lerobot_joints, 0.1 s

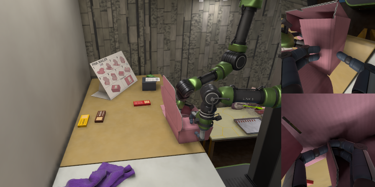R joints -18 4 76 -31 -92 -43, 502 -158 2, 27 6 -96, 36 92 16, 0, tips 0 -7 126, 12 8 128, -12 6 128. L joints -16 -2 94 -3 -88 -73, 462 35 73, 6 -61 -79, 3 79 -61, 38, tips 0 29 129, 12 -25 127, -12 -27 130. Torso joints 755. Base. Camera 809 766 643, -11 -90 -43, -99 14 -4
{"right_j1.pos": -17.5, "right_j2.pos": 3.9, "right_j3.pos": 76.2, "right_j4.pos": -31.3, "right_j5.pos": -91.8, "right_j6.pos": -42.9, "right_grip.pos": 0, "right_thumb_x.pos": 0.0, "right_thumb_y.pos": -7.0, "right_thumb_z.pos": 126.1, "right_index_x.pos": 11.5, "right_index_y.pos": 8.0, "right_index_z.pos": 128.1, "right_middle_x.pos": -11.5, "right_middle_y.pos": 5.9, "right_middle_z.pos": 128.5, "left_j1.pos": -16.1, "left_j2.pos": -2.1, "left_j3.pos": 93.8, "left_j4.pos": -3.4, "left_j5.pos": -87.9, "left_j6.pos": -73.0, "left_grip.pos": 30, "left_thumb_x.pos": 0.0, "left_thumb_y.pos": 28.5, "left_thumb_z.pos": 129.0, "left_index_x.pos": 11.5, "left_index_y.pos": -25.2, "left_index_z.pos": 127.3, "left_middle_x.pos": -11.5, "left_middle_y.pos": -27.2, "left_middle_z.pos": 129.7, "t1.pos": 755.5, "forward.pos": 0.0, "left.pos": 0.0, "turn_left.pos": 0.0}

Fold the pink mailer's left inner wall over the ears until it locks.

{"right_j1.pos": -17.6, "right_j2.pos": 4.1, "right_j3.pos": 74.8, "right_j4.pos": -31.3, "right_j5.pos": -91.0, "right_j6.pos": -42.7, "right_grip.pos": 0, "right_thumb_x.pos": 0.0, "right_thumb_y.pos": 1.6, "right_thumb_z.pos": 122.0, "right_index_x.pos": 11.5, "right_index_y.pos": -0.8, "right_index_z.pos": 126.5, "right_middle_x.pos": -11.5, "right_middle_y.pos": -2.1, "right_middle_z.pos": 124.4, "left_j1.pos": -21.8, "left_j2.pos": 0.1, "left_j3.pos": 91.5, "left_j4.pos": -12.4, "left_j5.pos": -92.0, "left_j6.pos": -67.0, "left_grip.pos": 32, "left_thumb_x.pos": 0.0, "left_thumb_y.pos": 29.2, "left_thumb_z.pos": 128.8, "left_index_x.pos": 11.5, "left_index_y.pos": -29.0, "left_index_z.pos": 131.2, "left_middle_x.pos": -11.5, "left_middle_y.pos": -28.4, "left_middle_z.pos": 130.3, "t1.pos": 754.4, "forward.pos": 0.0, "left.pos": 0.0, "turn_left.pos": 0.0}
